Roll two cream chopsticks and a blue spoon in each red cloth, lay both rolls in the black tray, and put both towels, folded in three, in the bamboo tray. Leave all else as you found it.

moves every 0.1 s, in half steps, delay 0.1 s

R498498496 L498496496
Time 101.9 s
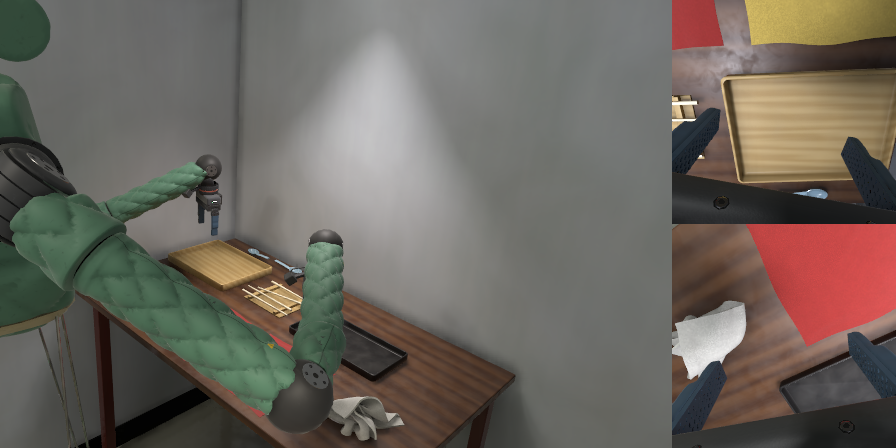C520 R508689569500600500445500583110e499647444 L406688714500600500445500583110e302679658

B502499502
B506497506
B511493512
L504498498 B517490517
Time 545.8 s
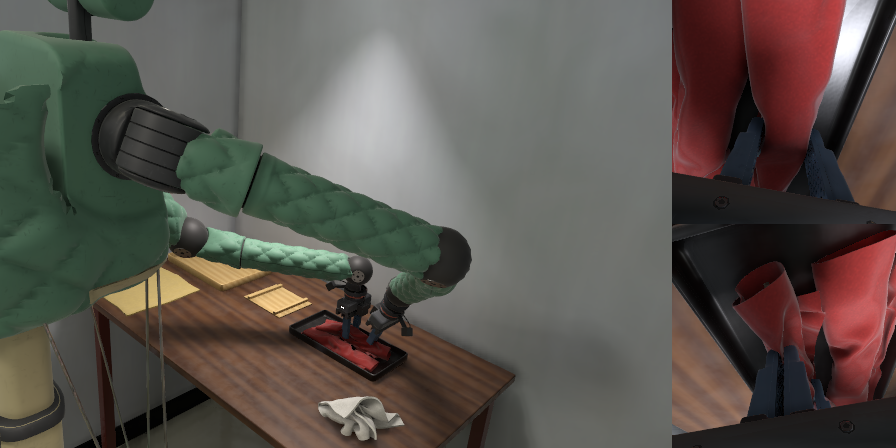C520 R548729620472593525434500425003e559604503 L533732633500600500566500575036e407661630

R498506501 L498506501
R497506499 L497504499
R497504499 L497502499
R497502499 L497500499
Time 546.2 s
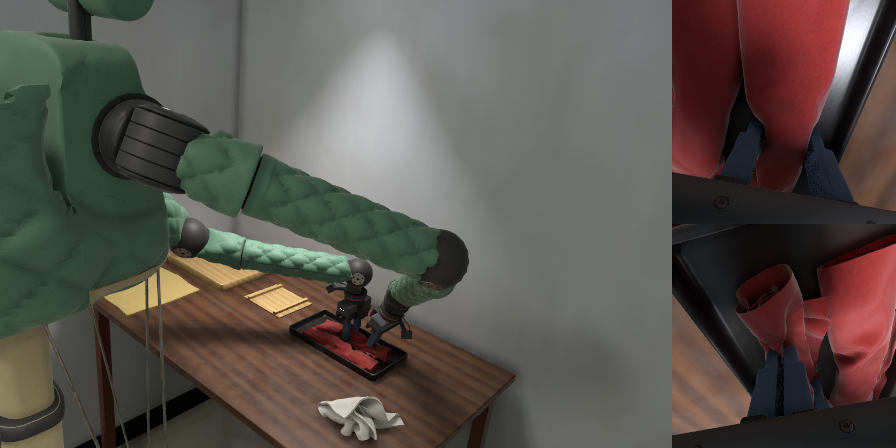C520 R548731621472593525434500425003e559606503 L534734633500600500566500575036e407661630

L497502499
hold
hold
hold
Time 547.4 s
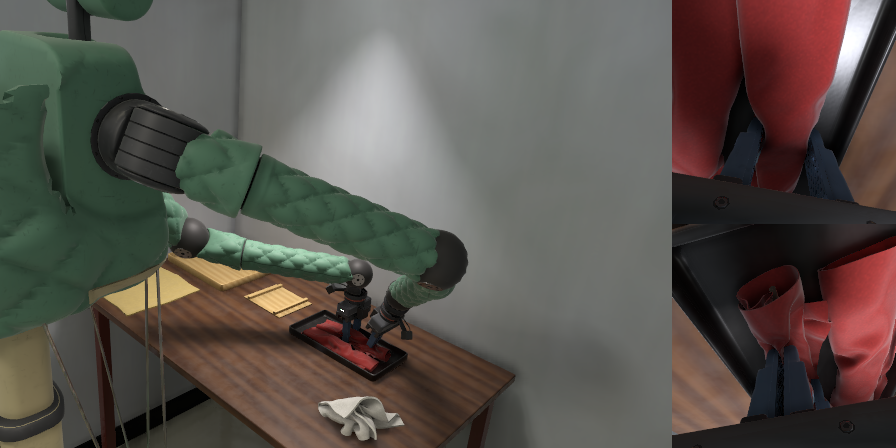C520 R549731621472593525434500425003e558606503 L534735633500600500566500575036e408661630

hold
hold
hold
hold
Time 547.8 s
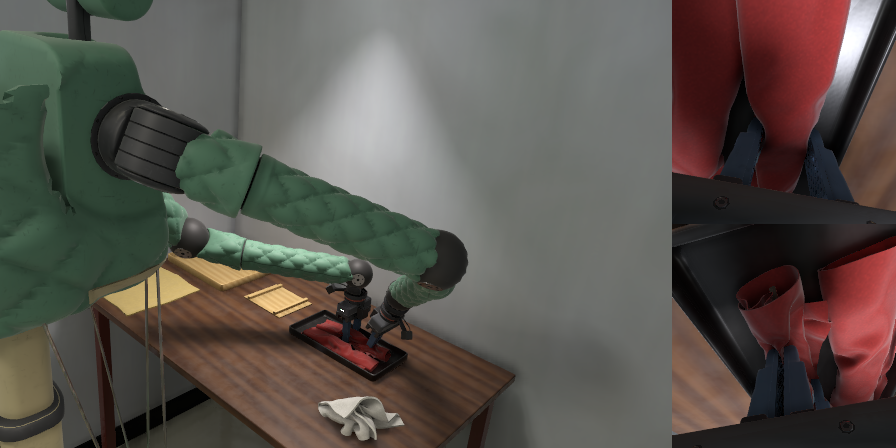C520 R549731621472593525434500425003e558606503 L534735633500600500566500575036e408661630

R497500499500500500510 L497496499500500500505
R497498499500500500512 L497496499500500500511
hold
R496496500500500500507 L497494499500500500506
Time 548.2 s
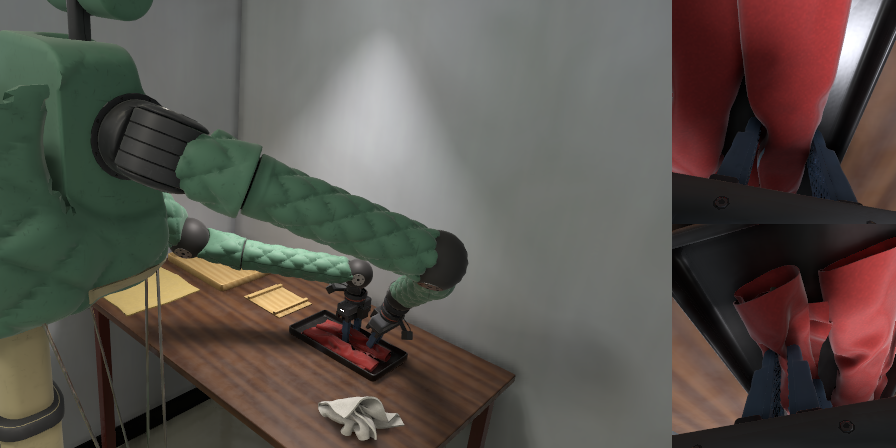C520 R549731620472593525434500425015e558606503 L534735633500600500566500575048e408661629

R496492500
R497490499
hold
hold
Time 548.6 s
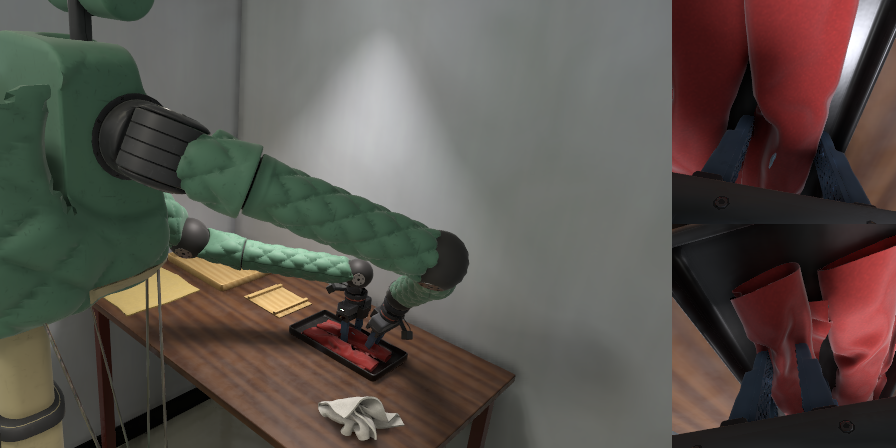C520 R549731620472593525434500425022e559606503 L534734633500600500566500575054e408661630

L498496501
hold
hold
R499486498 L496480500
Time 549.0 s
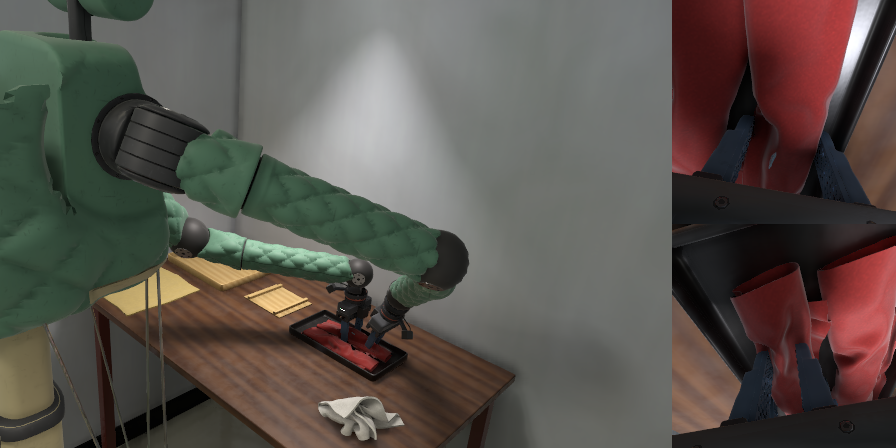C520 R549731620472593525434500425022e559606503 L534734633500600500566500575054e408661630

R502474495500500500503 L496464500499500498500
R506466490e504490498 L495452503498500496500
R513466485503500501505e504492496 L489450505496500496497
R519466480504500503500 L476452514491500491497
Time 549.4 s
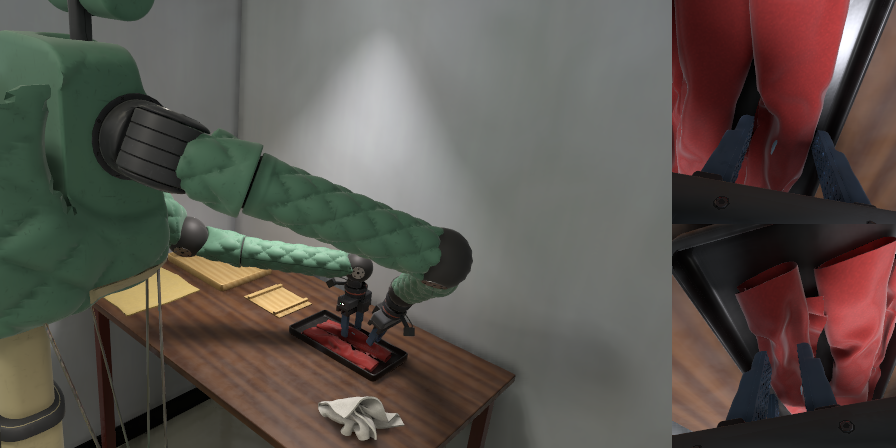C520 R550727619472593525434500425025e560603501 L534728633501600500566500575054e406661632

R527470473504500504503 L464460522488500486500
R530476470505500506500 L453470532488500484500
R530482470506500508500 L450480534485500483500
R527490473506500508500 L451490531485500483500
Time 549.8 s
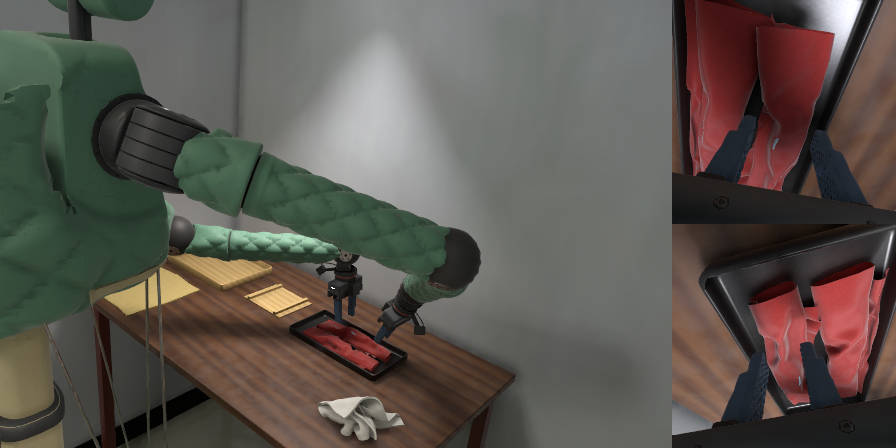C520 R556721614469591528434501425030e561601492 L527720638510599492566499575051e394663638

R526496472506500508500 L452496530484500481497
R522498473506500508500e494520487 L453498528484500481500
R520502472506500508503e493520490 L452500530484500481497
R518500478508500507500 L456500528485500483500
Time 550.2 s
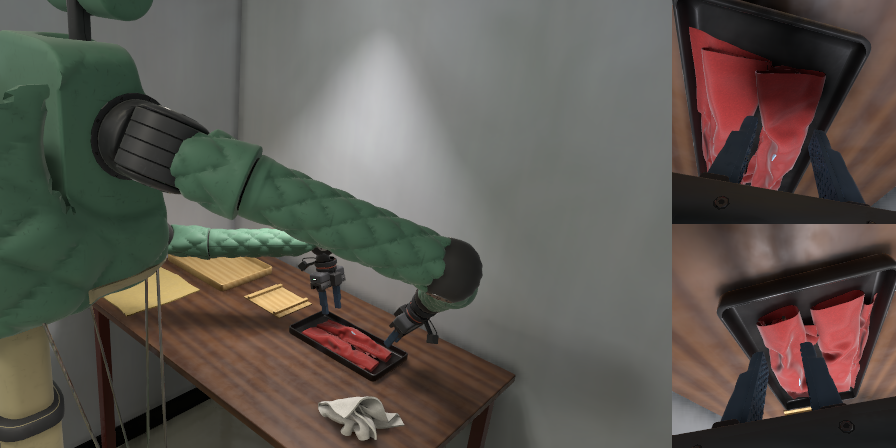C520 R562720608463587532434500425030e561603485 L517719645523595480566500576048e377668641

R514502479507500505500 L460500527486500485500
R507502483504500504500 L468498520489500487500
R505500488502500504500 L476500514493500490500
R504500494501500502500 L487498506
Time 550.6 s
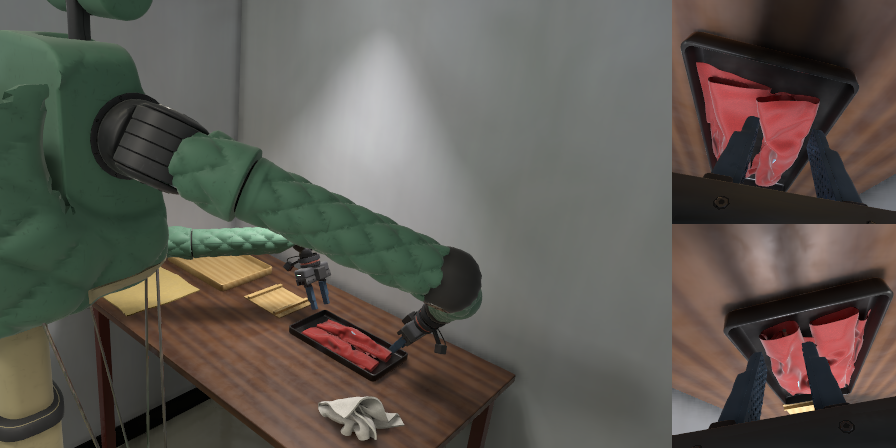C520 R565721603459584537434500425033e560605480 L509719651533590471566500576045e365671642

hold
hold
hold
hold
hold
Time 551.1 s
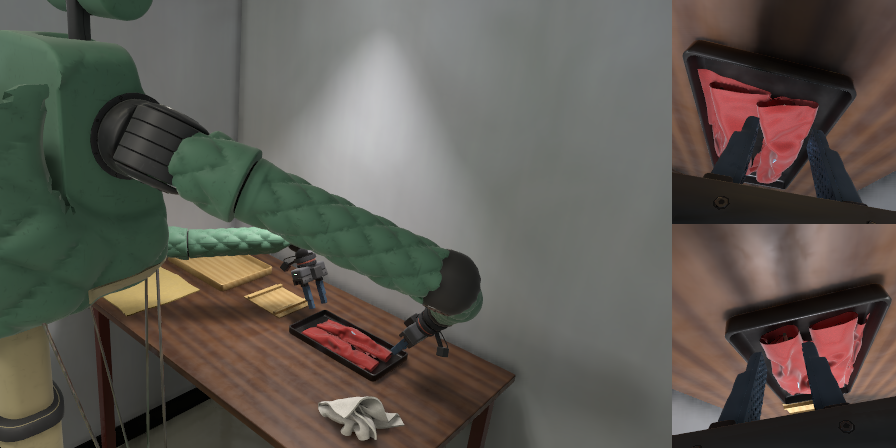C520 R566721603458583537434500425033e559606479 L507719652535589470566500575045e363671642

hold
R496494500
hold
R497496499
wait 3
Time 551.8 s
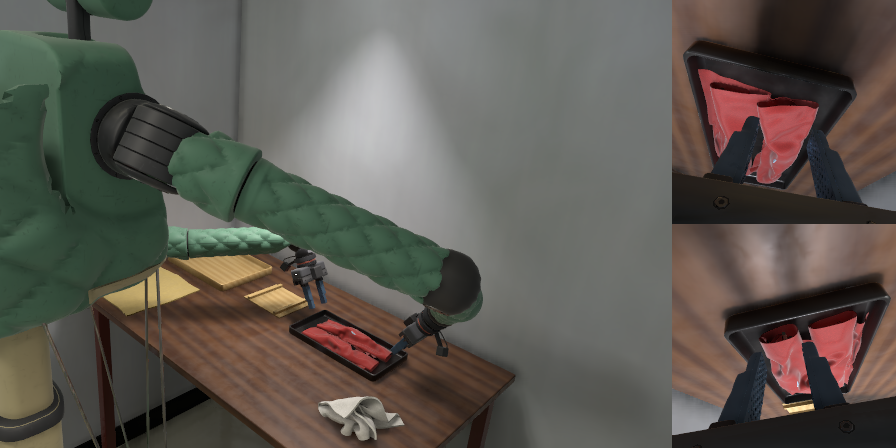C520 R566721603458583537434500425033e559606479 L507719652535589470566500575045e363671642

L498498496
L497498490498496501500
L500500482497494504500
L502502477498492505500
L504504471498488505500e522502491
